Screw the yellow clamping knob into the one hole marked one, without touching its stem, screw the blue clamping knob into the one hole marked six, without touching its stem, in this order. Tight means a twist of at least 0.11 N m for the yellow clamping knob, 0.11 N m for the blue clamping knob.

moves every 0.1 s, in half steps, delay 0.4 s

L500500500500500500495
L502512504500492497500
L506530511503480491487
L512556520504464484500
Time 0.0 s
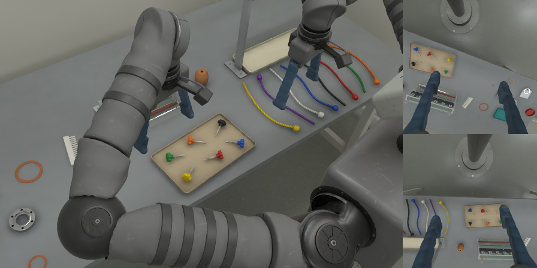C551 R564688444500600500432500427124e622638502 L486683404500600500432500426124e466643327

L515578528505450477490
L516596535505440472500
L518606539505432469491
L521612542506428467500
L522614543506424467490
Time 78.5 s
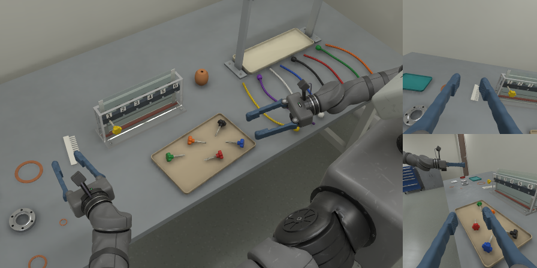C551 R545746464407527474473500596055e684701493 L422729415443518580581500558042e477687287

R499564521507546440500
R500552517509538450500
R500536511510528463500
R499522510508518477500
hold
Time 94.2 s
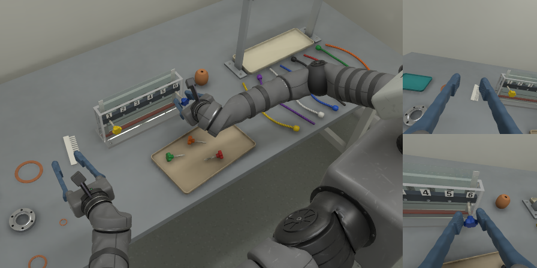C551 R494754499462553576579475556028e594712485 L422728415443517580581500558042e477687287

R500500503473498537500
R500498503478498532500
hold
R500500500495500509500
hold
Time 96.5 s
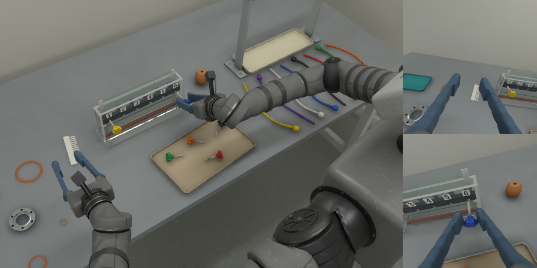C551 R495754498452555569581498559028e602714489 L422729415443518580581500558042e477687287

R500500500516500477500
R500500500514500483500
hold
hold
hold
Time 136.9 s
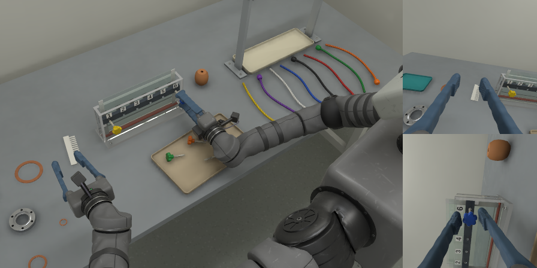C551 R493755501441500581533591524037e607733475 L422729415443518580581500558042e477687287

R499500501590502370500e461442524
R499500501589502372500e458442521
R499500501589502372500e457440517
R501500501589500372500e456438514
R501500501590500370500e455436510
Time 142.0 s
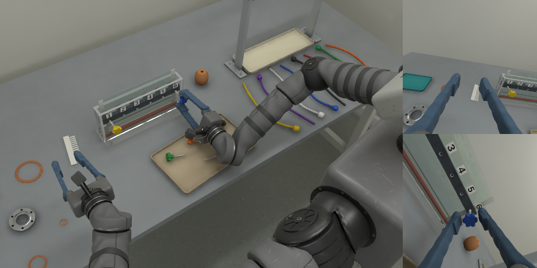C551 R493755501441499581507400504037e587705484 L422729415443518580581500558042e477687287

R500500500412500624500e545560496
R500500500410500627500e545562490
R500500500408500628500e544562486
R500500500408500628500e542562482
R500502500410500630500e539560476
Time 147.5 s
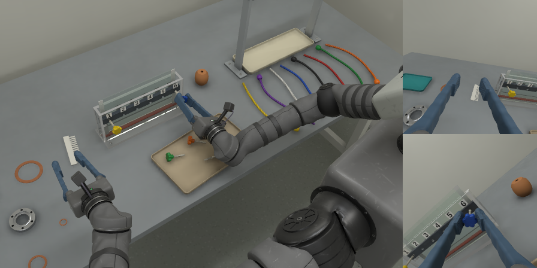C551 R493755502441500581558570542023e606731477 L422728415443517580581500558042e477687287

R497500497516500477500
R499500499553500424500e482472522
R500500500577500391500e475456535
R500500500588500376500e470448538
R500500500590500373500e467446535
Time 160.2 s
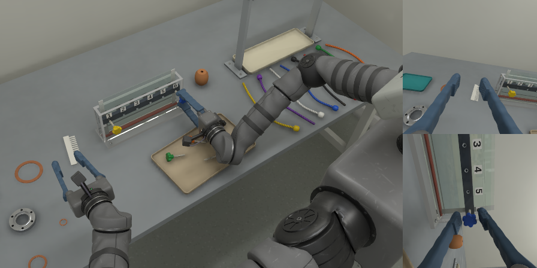C551 R492755502441500581493400495037e587705484 L422729415443518580581500558042e477687287

R500500500414500622500
R500500500410500627500
R500502500410500630500
R500502500410500630500e542560482
R500502500410500630500e538556478
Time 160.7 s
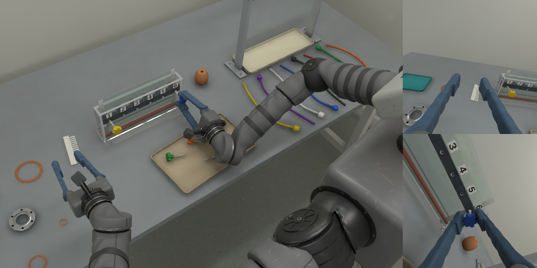C551 R492755502442500581536410526023e593712484 L422728415443517580581500558042e477687287

R500502500408500628500e535554475
R499502499408500628500e535556472
R499502499408500628500e533554468
R499502499408500628500e530554465
R497502497407500630500e529552461
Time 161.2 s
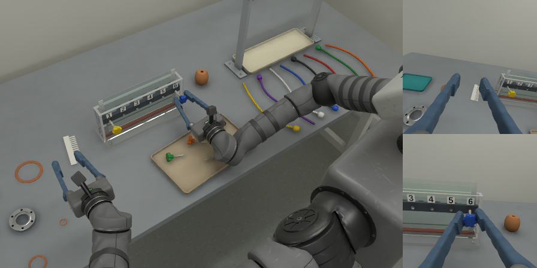C551 R492755502442500581581500558023e601724481 L422728415443517580581500558042e477687287

R497502497414500622514e524548460
R497502497438500588500
R497500497471500539500
R497500497515500476500
R500500500553500424500e485470524
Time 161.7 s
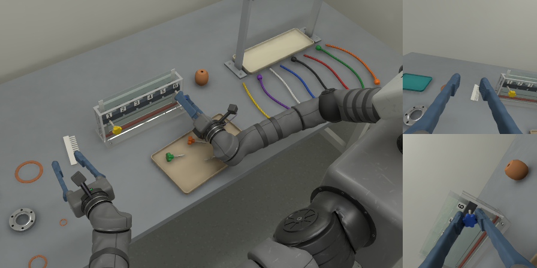C551 R492755502441500581536590526023e608735474 L422728415443517580581500558042e477687287

R500500500578500392500e477456536
R500500500588500376500e471448539
R500500500590500373500e470448535
R500500500590500370500e467446532
R501500501590500370500e467444529
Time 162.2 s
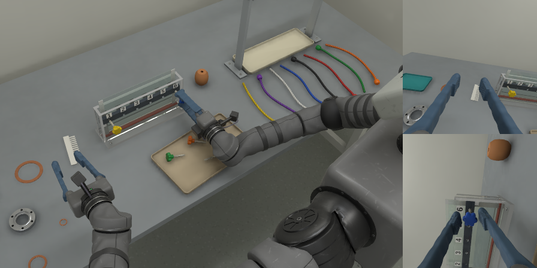C551 R492755502441500581533591524037e607734475 L422729415443518580581500558042e477687287

R500500500592500372500e462442525
R499500501590500373500e461442521
R499500501590502373500e458440518
R500498503589502372500
R501498501590502370500
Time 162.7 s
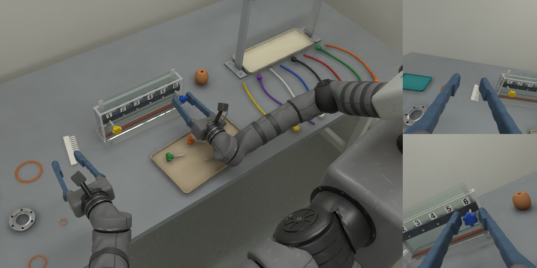C551 R492755502441500581581504559037e600723481 L422729415443518580581500558042e477687287

R500500500590500370500
R500500500586500378483e452438501
R500500503560500414500
R499500501527502460500
R500500503481502523500
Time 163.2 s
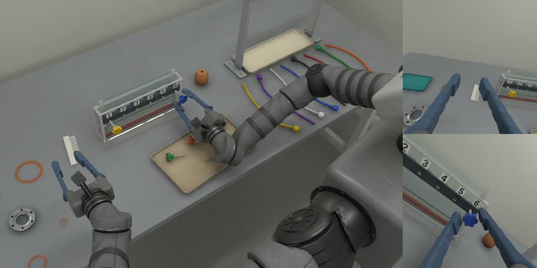C551 R492755502441500581531407522037e591711484 L422729415443518580581500558042e477687287

R500500500444502576500
R500500500421500609500e542554499
R500500500412500624496e544560495
R500500500411500628500e544560492
R500500500410500630500e544562486
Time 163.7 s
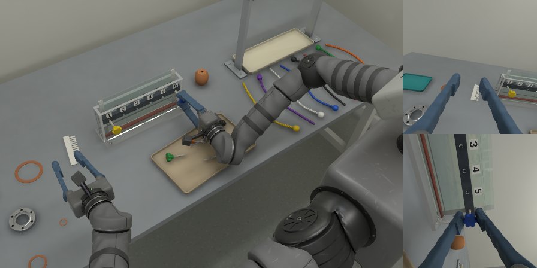C551 R492755502441500581505400503024e589708484 L422728415443518580581500558042e477687287

R500502500408500628500e542562482
R500502500408500628500e540560478
R500502500408500628500e536558474
R499502499407500630500e535558469
R499502499407500630500e532556467
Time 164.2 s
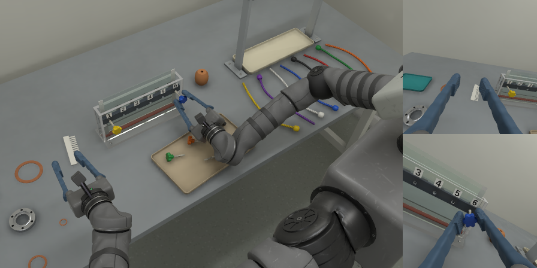C551 R492755502441500581573456553024e598720482 L422728415443517580581500558042e477687287

R499502499407500630500e530554462
R499502499408500628500e527552460
R497502497412500621513e523548461
R497500497437500586500
R497500497470500540500
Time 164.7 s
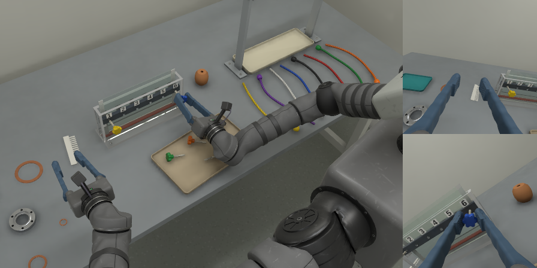C551 R492755502441500581564562546024e605731477 L423728415443517580581500558042e477687287

R497500497516500477500
R500500497553500424500e484472523
R500500500577500391500e475458535
R500500500588500376500e470450538
R500500500590500373500e468448533
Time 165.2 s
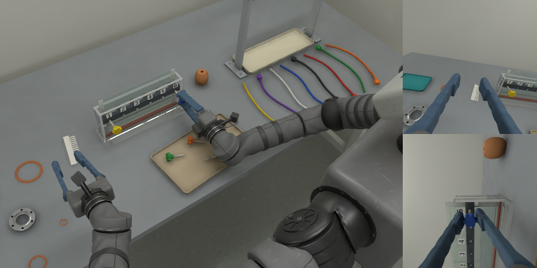C551 R492755502441500581511599508037e608737472 L422729415443518580581500558042e477687287

R501500501592500372500e467446532
R500500503592500372500e465444528
R499500501592500372500e462442525
R499500501590502370500e461442521
R500500500590502370500e458440518
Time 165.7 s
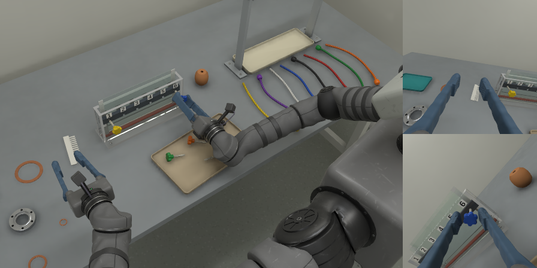C551 R492755501441500581571547552037e603727479 L422729415443518580581500558042e477687287

R501500501589502372500e456440514
R501500501589500372500e456438511
R500500500589500372500e453436505
R499500501586500378500e455440501
R500498503562502412500e466456498
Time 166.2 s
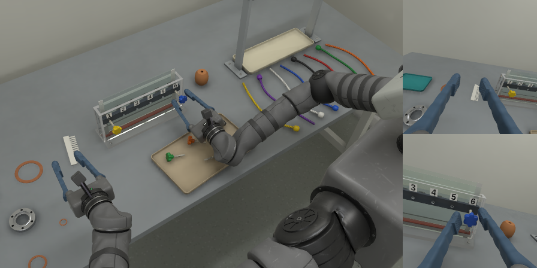C551 R492755502441500581566441547037e595715483 L422729415443518580581500558042e477687287

R500498503536502451500
hold
R500500500503500494500
hold
hold
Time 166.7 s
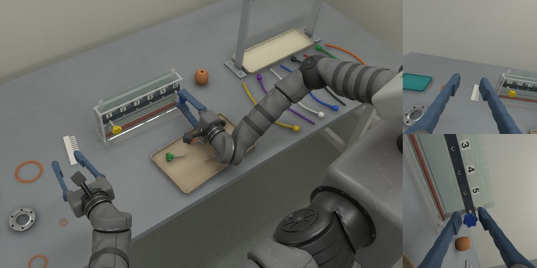C551 R492755502441499581498400498037e587705484 L422729415443518580581500558042e477687287

hold
R499500499499500501482
R500500500493500510500
R500502500469500545500
R500502500441500582500
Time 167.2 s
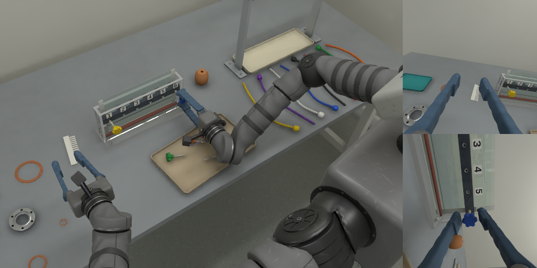C551 R492755502441500581493400494037e587705484 L422729415443518580581500558042e477687287

R500500500422500611500e541554498
R500500500414500622500e544558495
R500500500410500627500e542560490
R500500500408500628500e544562486
R500500500408500628500e542562482
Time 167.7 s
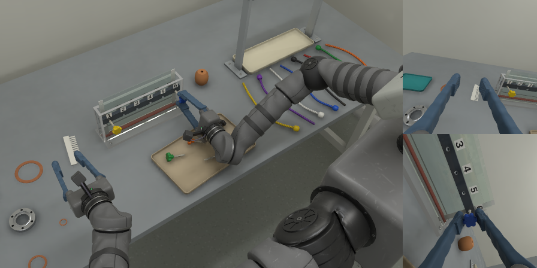C551 R492755502441500581528406520024e591710484 L422728415443517580581500558042e477687287

R499502499408500628500e538560478
R499502499410500630500e536558474
R499502499408500631500e533556471
R499502499407500630500e533554468
R499502499408500628500e530554465
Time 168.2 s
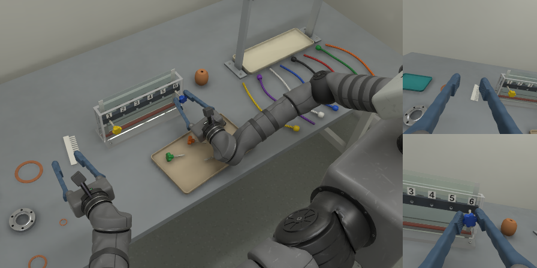C551 R492755502442500581581488558024e600722482 L422728415443517580581500558042e477687287

R499500499408500628500e529552461
R500500500514500480500e494492506
hold
hold
hold
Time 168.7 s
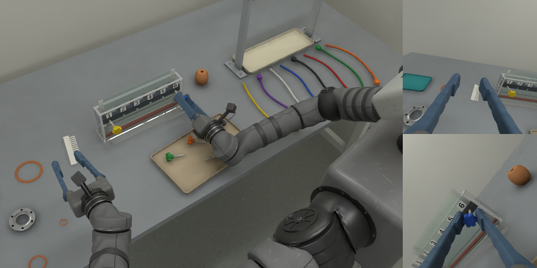C551 R492755502441500581544584532024e606733475 L422729415443518580581500558042e477687287

hold
R503498497499500504492
R501498496492498514500
R503498494488498522500
R503498494485500524500
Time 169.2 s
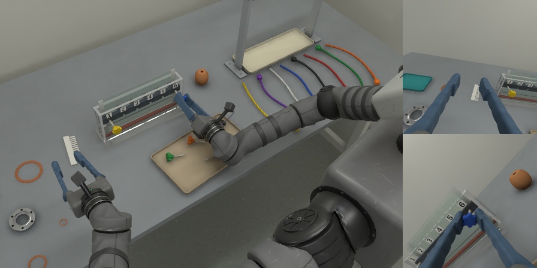C551 R492755502442500581564562545022e605730477 L422729415443518580581500558042e477687287

R501500496482500524504
R501500496482500524500
R503500494482500524504
R503500494482500524500
R503500494482500524500
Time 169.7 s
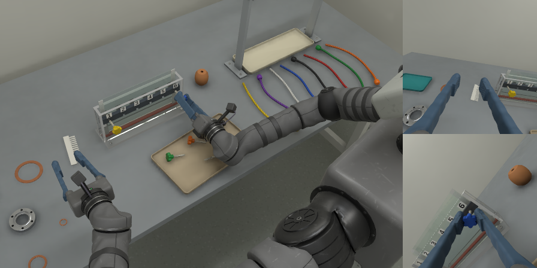C551 R492755502441500581554574539021e606732476 L422729416443518580581500558042e477687287

R501500493481500526500
R501500493481500526500
R501500493482500524500e503508494
R501500493486500520500
R501500493489500517500
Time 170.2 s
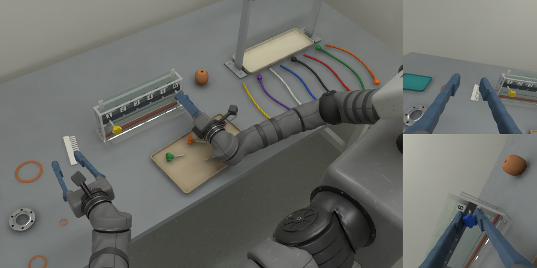C551 R492755503442500581542585531021e607734475 L422729415443518580581500558042e477687287

R501500493490500513500
R501500493492498512500
R501500493493498510500
R501500493493500510500
R501500493493500510500
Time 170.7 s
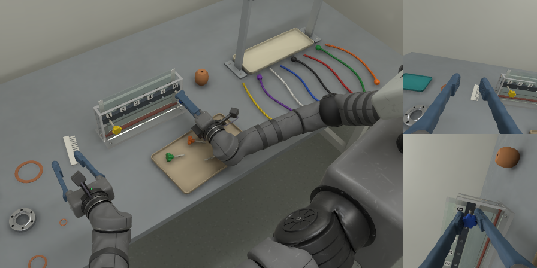C551 R492755503442500581531592523021e607735474 L422729415443518580581500558042e477687287

R501500493493500510500
R501500493493498510500
R501500493493498510500
R501500493493498510500
R500500500501500499500
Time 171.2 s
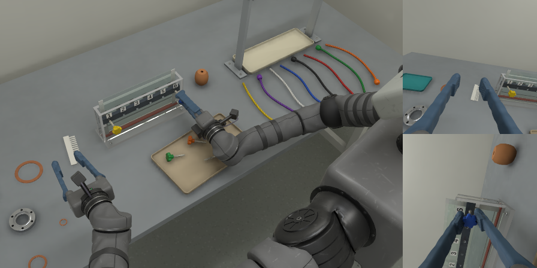C551 R492755503442500581525595519021e608736473 L422729415443518580581500558042e477687287

hold
hold
hold
hold
R500500500501500499521
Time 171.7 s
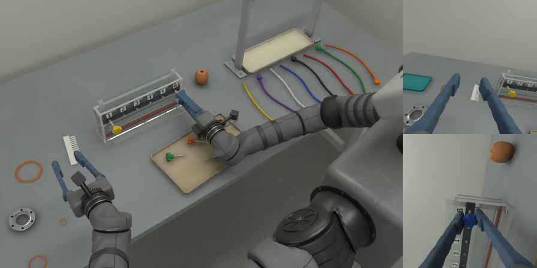C551 R492755503441499581523596518021e608736473 L422729415443518580581500558042e477687287

hold
hold
hold
hold
hold
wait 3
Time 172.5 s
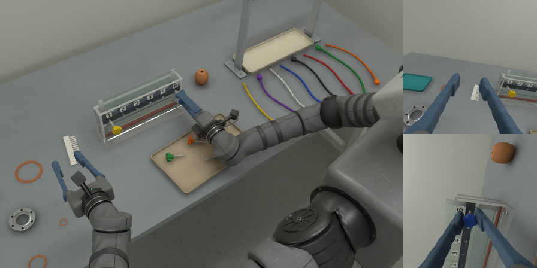C551 R492755503441499581524595518040e608736473 L422729415443518580581500558042e477687287

hold
R514498483
R527494463499500499503
R543486447503500491500
R552472445508500483508e538512506
R554456458515498467500
R552442475519498454506
R546432489524496446500
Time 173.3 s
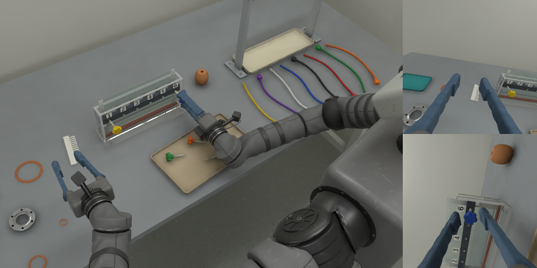C551 R496754498441500581526595518042e611738473 L422728415443517580581500558042e477687287

R542428496524496443504
R540432499524496446500
R537440499521498451500e509468534
R528452499517498461500
R520464500513498471500
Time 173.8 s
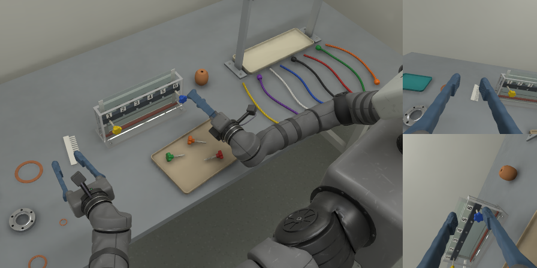C551 R506743492441507580552580531059e618735479 L422729415443517580581500558042e477687287

R511478500508500483500
hold
hold
hold
hold
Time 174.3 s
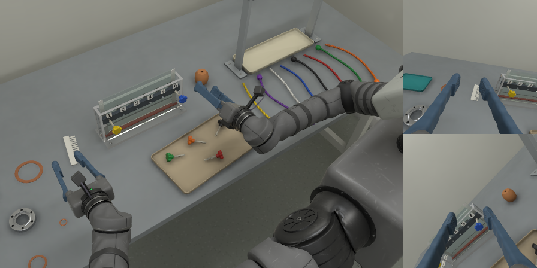C551 R512734492442514580570559540059e620730485 L422729415443518580581500558042e477687287

hold
hold
hold
hold
hold
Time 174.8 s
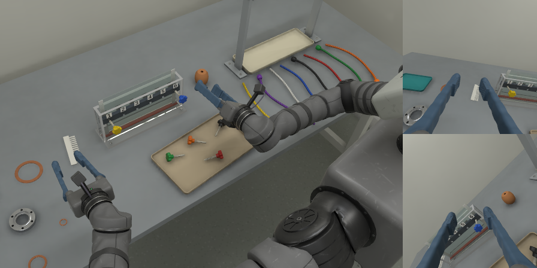C551 R512733492442514581570558540059e619730484 L422729415443518580581500558042e477687287

hold
hold
hold
hold
hold
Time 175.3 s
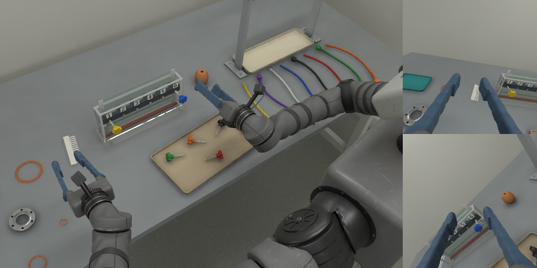C551 R512733492442514581570559540059e619730484 L422729415443518580581500558042e477687287

done
